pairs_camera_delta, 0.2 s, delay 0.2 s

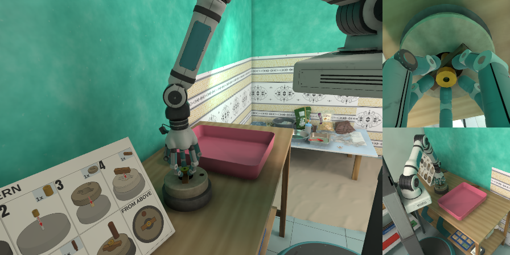R -23 138 739, 9 93 34, 97 -2 -22, 35, tips 0 -26 147, 25 -8 147, 15 21 146, -15 20 146, -24 -8 147. Base. Camera 489, -10 -93 -34

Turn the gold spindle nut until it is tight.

position x=+0 y=+0 z=+0 rotation rx=+0.1 ry=+1.1 rz=+0.2 grip=-6 thumb thumb_x=+0 thumb_y=+5 thumb_z=+0 index index_x=-5 index_y=+2 index_z=+0 middle middle_x=-2 middle_y=-3 middle_z=+1 ring ring_x=+3 ring_y=-3 ring_z=+1 little little_x=+5 little_y=+2 little_z=+0 | base forward=+0 left=+0 turn_left=+0.0
